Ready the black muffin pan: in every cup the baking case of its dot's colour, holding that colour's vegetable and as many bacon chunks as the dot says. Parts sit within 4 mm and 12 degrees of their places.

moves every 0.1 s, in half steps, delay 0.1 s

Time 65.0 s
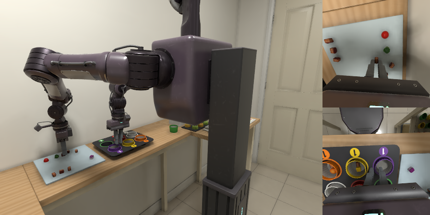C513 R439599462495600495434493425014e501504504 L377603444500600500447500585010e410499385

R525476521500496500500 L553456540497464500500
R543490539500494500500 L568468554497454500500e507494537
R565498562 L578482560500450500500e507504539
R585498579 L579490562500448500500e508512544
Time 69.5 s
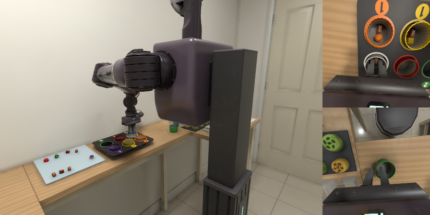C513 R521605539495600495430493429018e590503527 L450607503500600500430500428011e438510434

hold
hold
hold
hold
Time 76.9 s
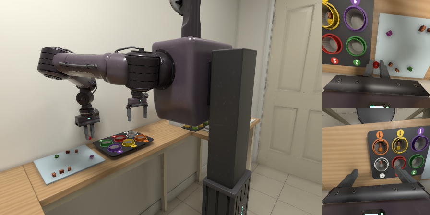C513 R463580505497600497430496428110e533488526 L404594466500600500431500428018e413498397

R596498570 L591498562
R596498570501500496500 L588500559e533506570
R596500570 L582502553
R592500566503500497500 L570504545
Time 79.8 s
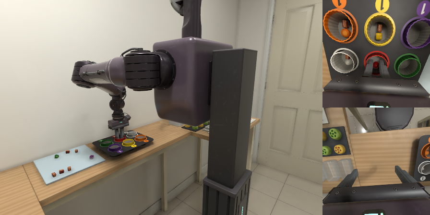C513 R504580535500600500430499428110e575491531 L435608488500600500430500429021e425508421

L500498497
hold
hold
hold
L501486496
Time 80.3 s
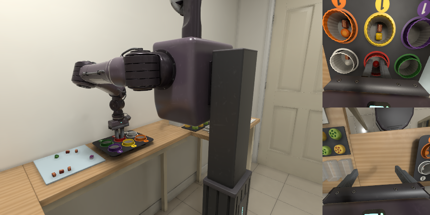C513 R504580535500600500430499428110e575491531 L435608488500600500430500429021e425508421

L503474494
L503460494e497474500
L501450496
L494454494
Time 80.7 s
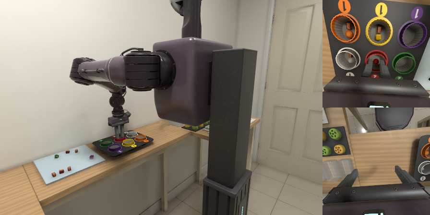C513 R504580535500600500430499428110e575491531 L435600488500600500430500429021e424503419

L483468489500504500500
L454484476500510500500
L427494461500516500500
L400498446500524500500
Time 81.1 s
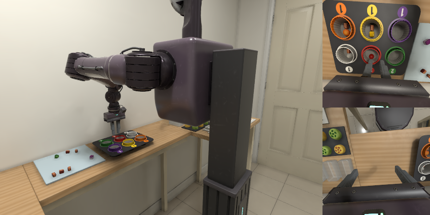C513 R504580536500600500430499428110e575491531 L428596484500600500426500432021e421501416

L385498438500528500500e476482452
L380498432500530500500
L381498433500530500500
L388504438500528500500
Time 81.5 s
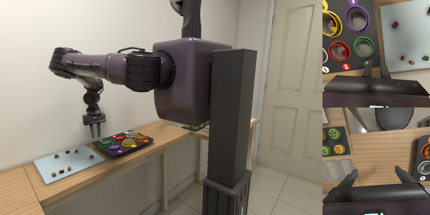C513 R504580535500600500430499428110e575491531 L399596470500600500412500452021e415497402

L403510446501524501500
L430516461500518503500
L458520474499510501500
L484516488500504500500
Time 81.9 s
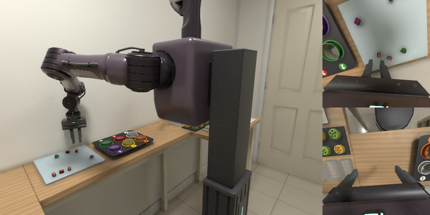C513 R503580535500600500430500428110e575491531 L383599461500600500407500464021e413499399

L498512496e503504511
hold
hold
hold
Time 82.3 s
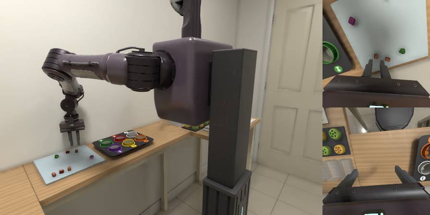C513 R504580535500600500430500428110e575491531 L383601461500600500406500465021e414499400

hold
L501510499500492500500
L501520499500486500497
L501528499500488500500
L501528499
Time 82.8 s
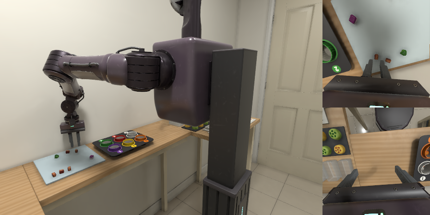C513 R504580535500600500430500428110e575491531 L383604461500600500409500459021e414502401

L501522499
L503512497500500500497
L503504497
L503500497501500501497
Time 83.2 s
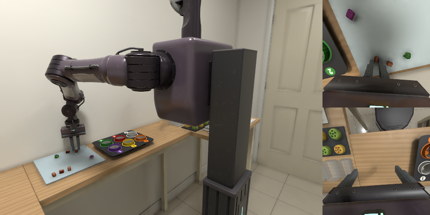C513 R504580535500600500430500428110e575491531 L383608461500600500409500458015e414504402

hold
L501500496500500500497
hold
hold
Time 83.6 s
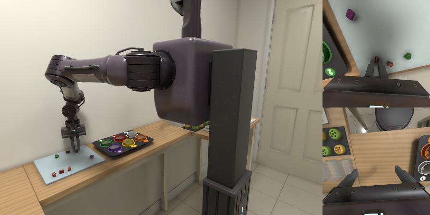C513 R504580535500600500430500428110e575491531 L383608461500600500409500457011e414504401

hold
hold
L501490499500500500496
L503480497500500500509
L508466500500500500497
